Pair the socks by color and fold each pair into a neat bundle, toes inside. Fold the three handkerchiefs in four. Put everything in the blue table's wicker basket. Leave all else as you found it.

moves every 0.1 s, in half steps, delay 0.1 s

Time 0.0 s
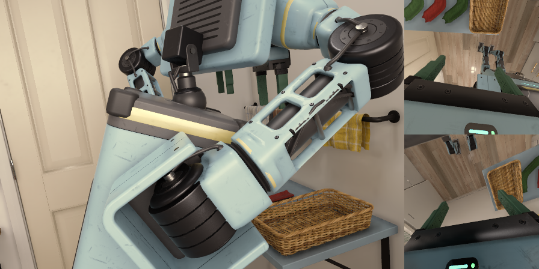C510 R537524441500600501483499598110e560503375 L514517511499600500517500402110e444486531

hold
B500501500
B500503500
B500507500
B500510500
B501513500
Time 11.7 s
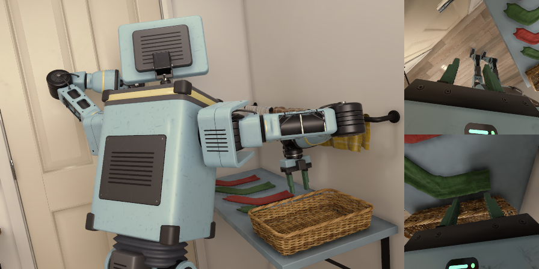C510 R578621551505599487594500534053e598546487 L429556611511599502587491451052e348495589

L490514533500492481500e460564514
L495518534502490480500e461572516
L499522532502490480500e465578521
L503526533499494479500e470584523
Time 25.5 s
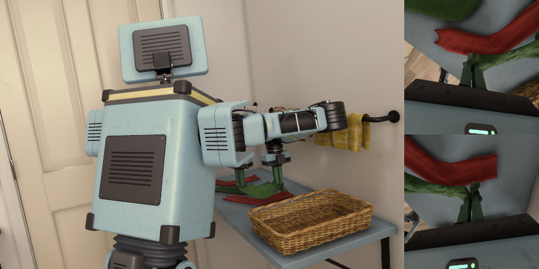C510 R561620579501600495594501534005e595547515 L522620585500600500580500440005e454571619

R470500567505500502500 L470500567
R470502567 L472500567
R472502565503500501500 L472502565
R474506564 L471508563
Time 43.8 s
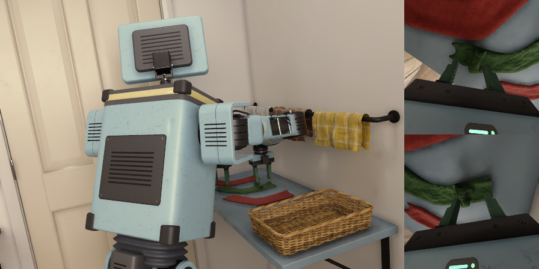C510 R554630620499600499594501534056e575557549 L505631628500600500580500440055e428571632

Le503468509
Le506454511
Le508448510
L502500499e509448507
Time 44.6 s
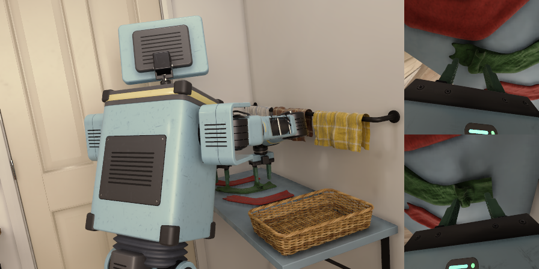C510 R554630620499600499594501534056e575557549 L505631628500600500580500440055e432551635

hold
Le504488499
hold
hold
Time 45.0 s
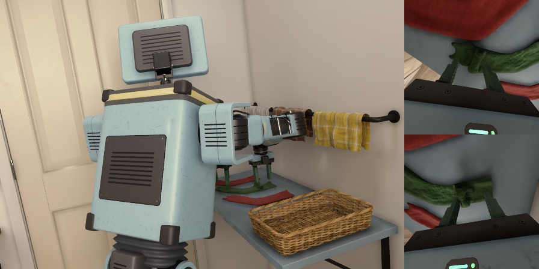C510 R554630620499600499594501534056e575557549 L505631628500600500580500440055e434546634

hold
R495492517504500501497 L496492514500498500500
R493486534510500503492 L493484528502496499494
R488482551515500506500 L490482539501492497500
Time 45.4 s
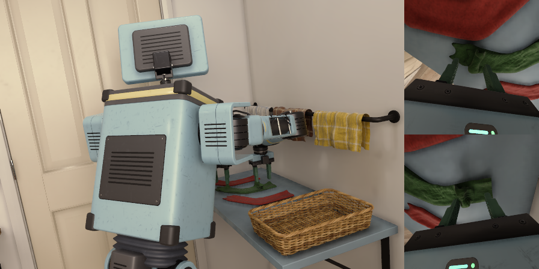C510 R554629623498600502594501535048e574556550 L504630630500600500581500441054e433546635

R487484560519500506496 L489484546501492497496
R486486564521500505500 L488486551502490499500
R488492563521500505495 L487490549502490499496
R488496563519500506500 L487494549503490497500
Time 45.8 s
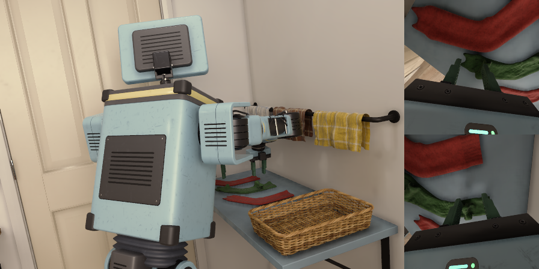C510 R551626636494599515594500535039e570557554 L502627640501600501585500447041e429545636

R490500563517502507497 L487500549503490497500
R491508560517500505500 L487508549502492499500
R495516559514500504497 L489516546502492499496
R496524554512500504500 L489522542502492499500
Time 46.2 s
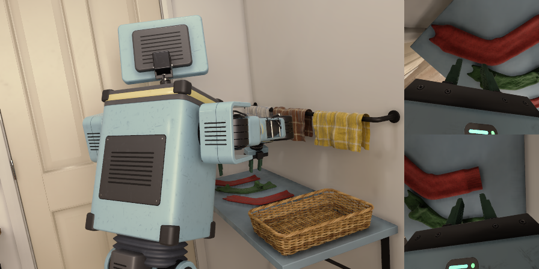C510 R549627649490596528594500535033e562561560 L499627651502600503588500453037e426546637

R496526548512500504500 L489526536502492499500
R498522537510500503500 L493524528502494499500
R500516525 L494518519502496499500
R500510513 L497508510
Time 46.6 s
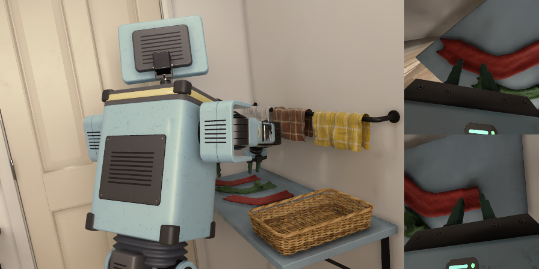C510 R548631659487593534594500534033e551565565 L497632658503600504590500457037e426550637

R499504504502500499500 L499502504
hold
hold
R501506497501500502500 L499506498
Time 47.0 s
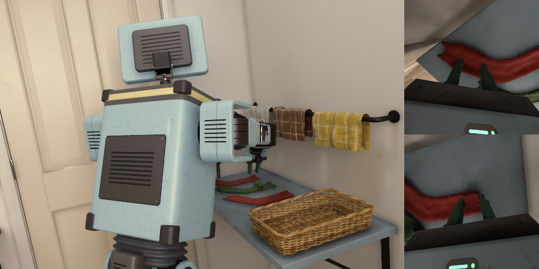C510 R548632660487593535594500535033e551565565 L497633659503600505591500458037e427550637

R503514497499498504500 L499514498
R505516496498498505500 L501518497
R503514497498498507500 L502516499
R502516495498498507500 L499516498499498503500
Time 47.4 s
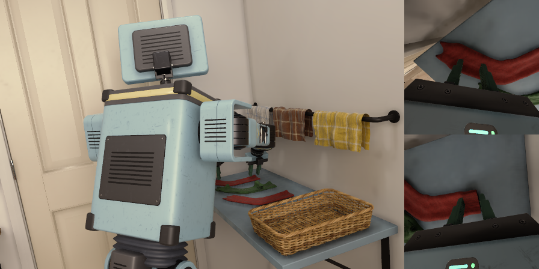C510 R549635659484593534593503535033e548567566 L497636659503600505591500458037e427552636

R502516495 L499514498
R501508497499498503500 L499508498500500500500
hold
R498500501500500500500
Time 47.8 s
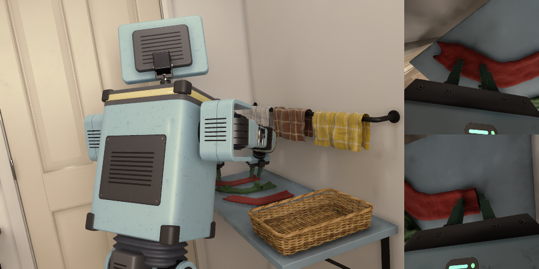C510 R549638658480592533593507537033e545568567 L497638658502600504591500458037e428553636

hold
hold
hold
R500502500 L500504500
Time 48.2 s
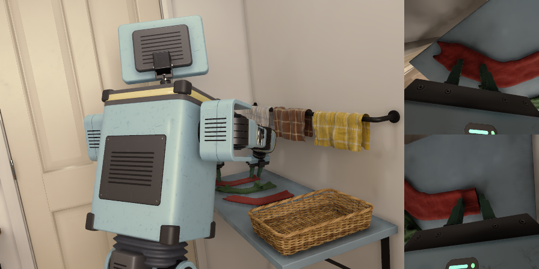C510 R549638658481592533593506537033e545568567 L497638658502600504591500458037e428553636

R498504501 L500506500
R499506503 L500506500
R499506503 L501506502
R497504503 L500506500500500500497
